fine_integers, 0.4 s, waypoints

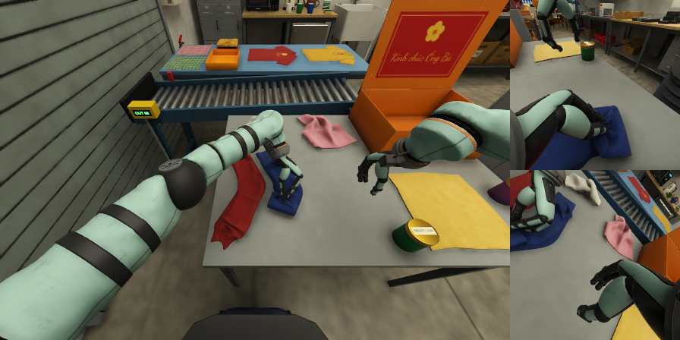R 467 -294 110, -31 0 -95, 95 0 -31, 40, tips 13 13 104, 18 66 105, 3 65 105. L 483 -93 37, -62 25 -74, 12 97 22, 0, tips 13 -31 105, 19 -42 106, 4 -38 103. Base. Head 0 36. Camera 212 -2 475, 64 0 -77, 0 -100 0
46676,-29426,10987,-20556,-20475,3224,3968,1294,1317,10415,1752,6558,10499,318,6532,10524,48349,-9278,3662,-542,-24370,-3319,0,1316,-3132,10492,1867,-4231,10561,361,-3768,10311,0,0,0,12,6209

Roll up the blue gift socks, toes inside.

46663,-29428,10993,-20554,-20476,3223,4016,1301,1310,10416,1748,6603,10471,298,6563,10451,48507,-9363,3669,-435,-24333,-3386,0,1917,-7232,7892,1376,-1403,8798,450,-2860,9758,1,5,0,12,6213
